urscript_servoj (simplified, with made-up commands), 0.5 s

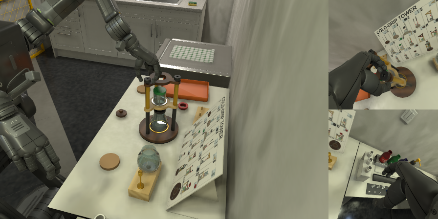R joints 83 62 -60 130 -115 106 -103, 399 -269 343, 0 0 -100, 94 -34 0, 69, tips 16 5 124, 21 90 125, 4 89 125, -10 40 66, -21 39 60. L joints 136 39 -137 109 80 -57 83, 508 228 318, -1 0 -100, -97 -25 1, 34, tips 15 -22 124, 24 -71 125, 6 -72 125, -10 -40 66, -21 -40 59. Torso joints 379. Base. Camera 754 -564 803, -17 78 -61, 97 24 4
right: servoj([1.4423, 1.0868, -1.0395, 2.2758, -2.0155, 1.8441, -1.7963])
right: rq_move(70)
right: set_thumb([0.016, 0.005, 0.124])
right: set_index([0.021, 0.090, 0.125])
right: set_middle([0.004, 0.089, 0.125])
right: set_ring([-0.010, 0.040, 0.066])
right: set_little([-0.021, 0.039, 0.060])
left: servoj([2.3726, 0.6816, -2.3997, 1.8964, 1.4012, -0.9910, 1.4430])
left: rq_move(165)
left: set_thumb([0.015, -0.022, 0.124])
left: set_index([0.024, -0.071, 0.125])
left: set_middle([0.006, -0.072, 0.125])
left: set_ring([-0.010, -0.040, 0.066])
left: set_little([-0.021, -0.040, 0.059])
set_torso([0.379])
set_base([0.000, 0.000, 0.0000])

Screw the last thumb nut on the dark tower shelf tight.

right: servoj([1.4406, 1.0875, -1.0403, 2.2782, -2.0167, 1.8432, -1.7943])
right: rq_move(71)
right: set_thumb([0.015, 0.005, 0.124])
right: set_middle([0.004, 0.089, 0.126])
left: servoj([2.1337, 0.4525, -2.1649, 1.5901, 1.5843, -1.6767, 2.2581])
left: set_ring([-0.010, -0.041, 0.066])
